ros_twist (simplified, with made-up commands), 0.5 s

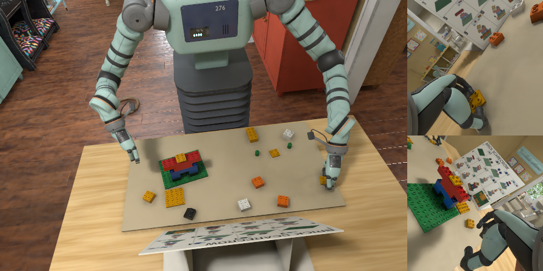R 397 -311 895, 0 0 -100, 91 42 0, 28, tips 13 11 91, 13 67 91, 5 37 62. L 519 324 787, 0 0 -100, -97 24 0, 17, tips 14 -19 90, 14 -60 91, 5 -37 61. Base. Camera 965 -72 1594, -67 0 -75, 9 99 -8

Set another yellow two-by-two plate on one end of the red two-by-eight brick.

right_twist: {linear: {x: 0.000, y: 0.000, z: 0.000}, angular: {x: 0.00, y: 0.00, z: 0.00}}
right_gripper: {position: 0.028}
right_thumb: {thumb_x: 0.000, thumb_y: 0.000, thumb_z: 0.000}
right_index: {index_x: 0.000, index_y: 0.000, index_z: 0.000}
right_middle: {middle_x: 0.000, middle_y: 0.000, middle_z: 0.000}
left_twist: {linear: {x: -0.001, y: -0.005, z: 0.030}, angular: {x: 0.00, y: 0.00, z: 0.01}}
left_gripper: {position: 0.001}
left_thumb: {thumb_x: 0.000, thumb_y: -0.005, thumb_z: 0.000}
left_index: {index_x: 0.002, index_y: 0.005, index_z: 0.000}
left_middle: {middle_x: 0.000, middle_y: 0.000, middle_z: -0.009}
cmd_vel: {linear: {x: 0.000, y: 0.000}, angular: {z: 0.000}}
